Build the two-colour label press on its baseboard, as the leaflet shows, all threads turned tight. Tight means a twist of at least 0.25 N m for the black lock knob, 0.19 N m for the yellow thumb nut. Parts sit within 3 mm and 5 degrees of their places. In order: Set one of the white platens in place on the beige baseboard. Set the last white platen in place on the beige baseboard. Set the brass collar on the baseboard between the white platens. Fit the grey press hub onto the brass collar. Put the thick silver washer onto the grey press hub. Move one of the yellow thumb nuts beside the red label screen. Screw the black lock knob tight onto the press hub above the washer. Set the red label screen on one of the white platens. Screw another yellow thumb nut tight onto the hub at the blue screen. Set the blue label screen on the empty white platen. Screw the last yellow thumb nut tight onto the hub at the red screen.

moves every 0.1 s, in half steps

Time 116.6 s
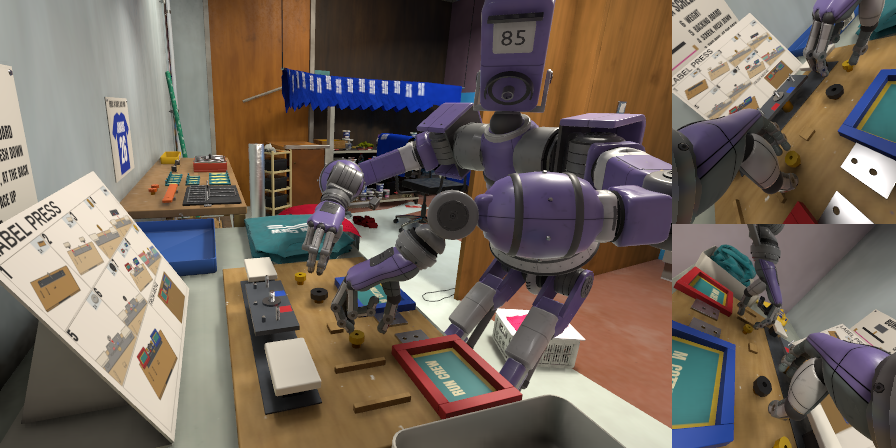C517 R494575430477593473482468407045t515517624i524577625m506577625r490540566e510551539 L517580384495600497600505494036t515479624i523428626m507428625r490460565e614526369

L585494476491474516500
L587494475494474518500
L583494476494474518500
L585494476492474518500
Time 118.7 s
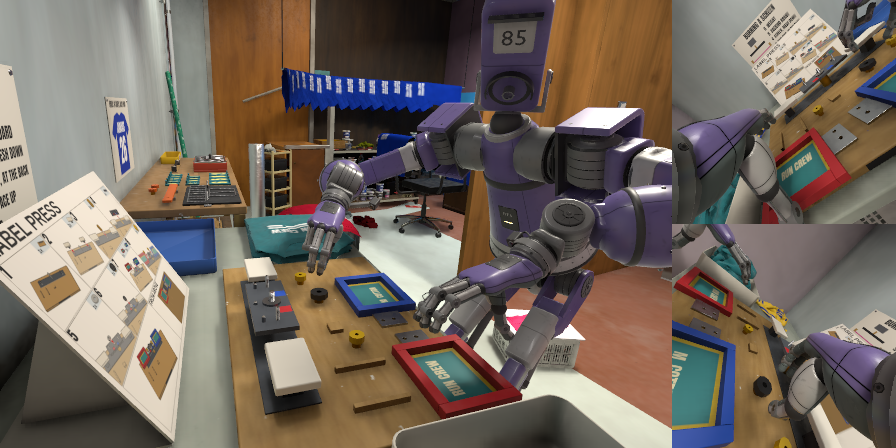C517 R494575430477593473482468407045t515517624i524577625m506577625r490540566e510551539 L550577374474595480591531528096t515536607i521370607m504370609r487373607e657526370

R499504496505500495500 L496506499505498495500t501496504i500506505m500505505r500503503
R497510486514498489500 L485514499511498485500m500505504r500504504
R497516478523498483500 L477518497516500478500m500505505e454500487
R498518474526500478500 L472520496519500475500t500497502i500501500m500501500r500502502e448498487
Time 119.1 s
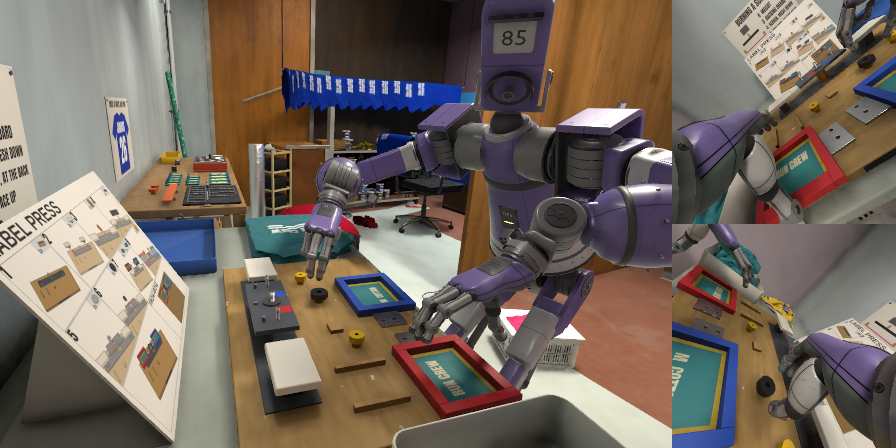C517 R494577428482596479481476405045t515517624i524577625m506577625r490540566e508549533 L549579374481597485593523530096t515532611i521375612m504374612r488374609e652526369

R498522474526500478500 L475524497519500475500t500497501i500502501m500502501e440496488
R499524476524500480500 L477528499518500478500t499500500i500501501e445500491
R499528484519500486500t500505500i500495500m500495500 L484530499513500483500t500497502i500503503m500505504r500505504
R500530492509500492500 L492532500i500503503r500505504
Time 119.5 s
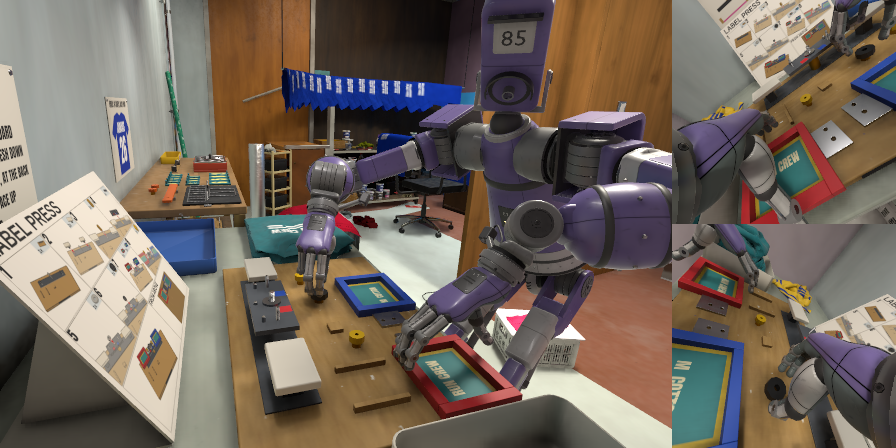C517 R494583423498600499479498402044t515517624i524576625m506577625r490540566e507547521 L544586374499600499595501532096t515530612i521377613m504377614r488376611e641526367

R502528500t500505500m500495500 L498526500502500498500t500497503i500505504m500504504r500506504
R500514500500500500500t500504500i500495500m500495500 L500512500t500497502i500505504m500505504r500506504
Rt500504500m500495500 Li500506504m500505504r500506504
Ri500496500m500495500 Lt500498501i500506504m500506504r500505503
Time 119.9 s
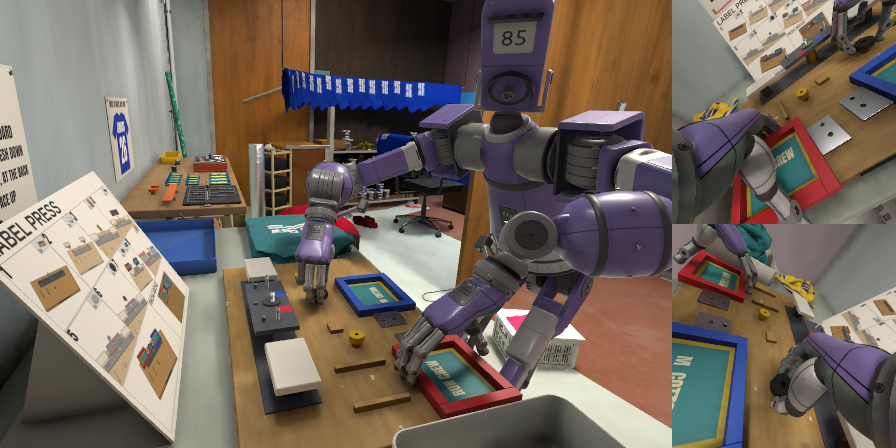C517 R494586423500600500479500402032t515523624i524570625m506570625r490540566e508548520 L544589374500600500595500532096t515526615i521383618m504383620r488384617e640528367

Rt500499500i500495500m500495500 Lt500497502i500506504m500506503r500505503
Rt500501500i499500500m500499500 Lt500496502i500502501m500506503r500505503
Rt500510498i499497499m500497498r500500499 Lt500495503i500500499m500506503r500505503
Rt501519495i499495498m500494497r500500497 Lt500498501i500499499r500505502
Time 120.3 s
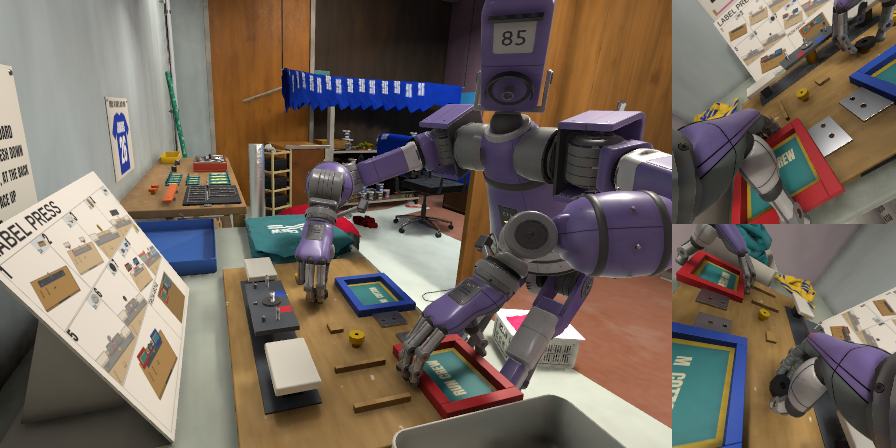C517 R494586423500600500479500402031t515522625i524568625m506567626r490540566e508548520 L543589374500600500595500532096t515523617i521387620m504388623r488389620e640528367

Rt502523493i499491497m500491496 Lt500501499m500507502r500500499
Rt502520494i499490497r500500497 Lm500507502r500500499
Rt501519495i499489498m500489497r500500497
Lt499500500m500507502r500499500
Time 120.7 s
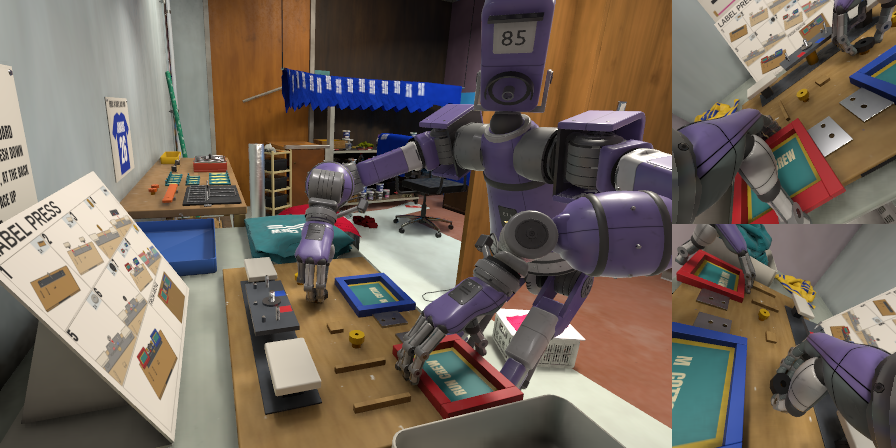C517 R494586423500600500479500402027t516526624i524568625m506568625r490540562e508548520 L543589374499600500595501532096t516523616i521386619m504389624r487389619e640528367

Rr500500497 Lt499499501i500502501m500503501
Rm499490496r500501497 Lt500491504i500506503m500505501r500501500
Lt501484506i500510504m500508501r500503501
R500500500 Lt501481506i500512504m500510502
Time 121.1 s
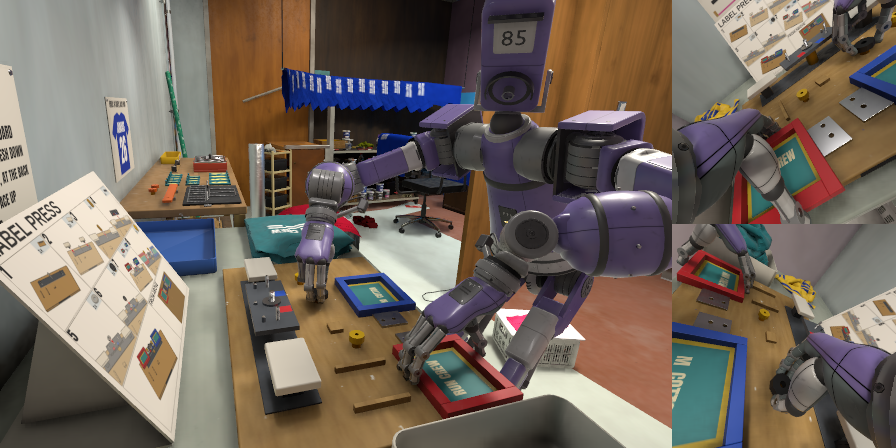C517 R494586423500600500479499402027t515525624i524567625m506567625r490541559e508548520 L543589374499600500595501532096t515521618i521388621m504389624r487389619e640528367

Rt502520494i498490497r500501498 Lm500511501
Lt499480505i499514504m500513502r500503501
hold
Rr500501499 Lt498481504
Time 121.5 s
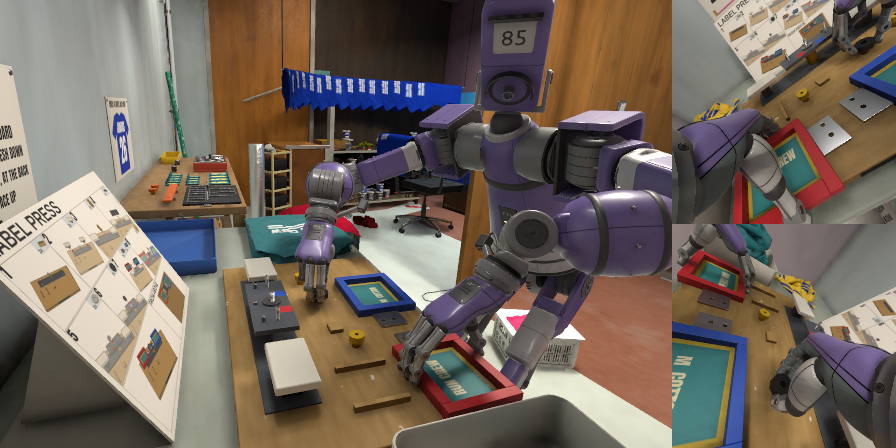C517 R494586423500600500479499402027t516525624i524567625m506567625r490542557e508548520 L543589374500600500595500532096t517519619i521389621m504390624r487389619e640527367

R498490498 L498494498
R494468493 L493476497498500502500
R483450477500498500500 L476460491495500507500t497483504i500514505r501504501
R463446453500494500500 L447458483491500514500
